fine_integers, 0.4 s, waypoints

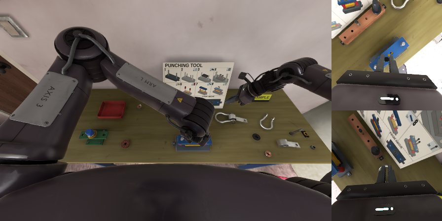R 508 -357 154, 22 35 -91, 85 -53 0, 7. L 313 -140 151, 26 -26 -93, -71 -70 0, 13. Base. Head 0 57. Camera 125 -4 653, 54 0 -84, 0 -100 0
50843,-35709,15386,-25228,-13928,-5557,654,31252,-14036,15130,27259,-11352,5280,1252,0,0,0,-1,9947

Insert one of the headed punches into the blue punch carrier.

50848,-35703,15371,-25232,-13930,-5548,827,31165,-14033,14719,27238,-11339,5290,27,1,-13,3,20,9923
